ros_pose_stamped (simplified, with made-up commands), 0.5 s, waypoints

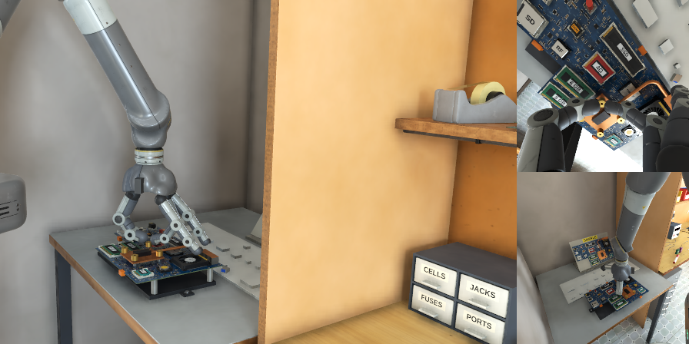R 442 -120 72, 0 0 -100, 25 -97 0, 6, tips 0 -17 158, 30 116 164, 0 12 160, -30 115 165. Base. Camera -464 -777 437, 90 40 -18, 41 -91 4
pose: {position: {x: 0.4424, y: -0.1203, z: 0.0717}, orientation: {x: 0.992, y: 0.127, z: -0.002, w: 0.001}}
gripper: {position: 0.0057}
thumb: {thumb_x: 0.0000, thumb_y: -0.0167, thumb_z: 0.1579}
index: {index_x: 0.0303, index_y: 0.1158, index_z: 0.1641}
middle: {middle_x: 0.0000, middle_y: 0.0122, middle_z: 0.1600}
ring: {ring_x: -0.0303, ring_y: 0.1150, ring_z: 0.1652}
base: {forward: 0.0000, left: 0.0000, turn_left: 0.000}

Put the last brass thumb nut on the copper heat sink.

pose: {position: {x: 0.4423, y: -0.1203, z: 0.0672}, orientation: {x: 0.992, y: 0.127, z: -0.001, w: 0.001}}
gripper: {position: 0.0020}
thumb: {thumb_x: 0.0000, thumb_y: -0.0148, thumb_z: 0.1569}
index: {index_x: 0.0303, index_y: 0.1160, index_z: 0.1638}
middle: {middle_x: 0.0000, middle_y: 0.0106, middle_z: 0.1593}
ring: {ring_x: -0.0303, ring_y: 0.1195, ring_z: 0.1613}
base: {forward: 0.0001, left: 0.0000, turn_left: 0.000}
